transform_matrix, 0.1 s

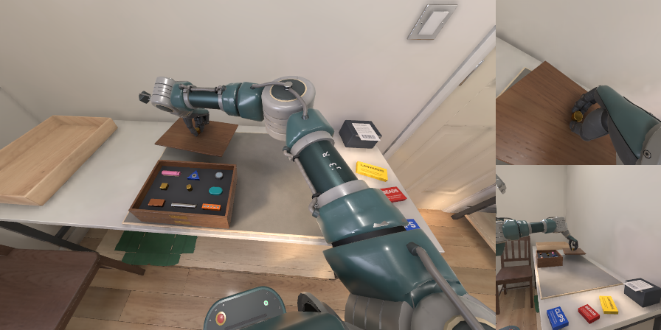R 695 40 107, 0 0 -100, 87 -50 0, 13, tips 15 32 124, 24 61 126, 7 60 125, -10 42 56, -22 41 51. Base. Head -14 49. Camera 131 -21 514, 63 -16 -76, -25 -97 0
matrix: 0.497 0.868 -0.004 0.695 0.868 -0.497 -0.005 0.040 -0.006 -0.001 -1.000 0.107; gripper: 0.013; thumb: 0.015 0.032 0.124; index: 0.024 0.061 0.126; middle: 0.007 0.060 0.125; ring: -0.010 0.042 0.056; little: -0.022 0.041 0.051
base: 0.000 0.000 0.000
head: -0.251 0.853

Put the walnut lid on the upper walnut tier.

matrix: 0.489 0.872 -0.005 0.686 0.872 -0.489 -0.004 0.041 -0.006 -0.003 -1.000 0.141; gripper: 0.000; thumb: 0.016 0.046 0.120; index: 0.022 0.053 0.123; middle: 0.006 0.053 0.122; little: -0.021 0.040 0.052
head: -0.249 0.853
